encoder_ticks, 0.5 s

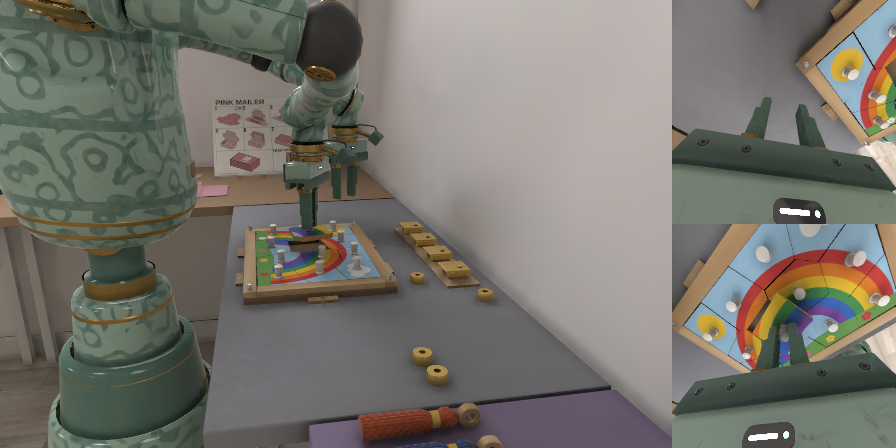R joints 83 7 -111 98 99 -84 147, 356 14 80, -1 -2 -100, -46 -89 2, 14. L joints 82 42 -104 96 100 -81 24, 461 222 85, -1 -1 -100, -83 -55 1, 36. Torso joints 372. Base. Camera 266 -912 357, 15 95 -29, 99 -16 -1
2989,2128,788,3160,3169,1089,3725,14,2979,2529,863,3137,3191,1132,2317,36,372,0,0,2048

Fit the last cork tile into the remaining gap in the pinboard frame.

2956,2076,785,3092,3152,1105,3756,0,2979,2529,863,3139,3192,1131,2320,36,372,0,0,2048
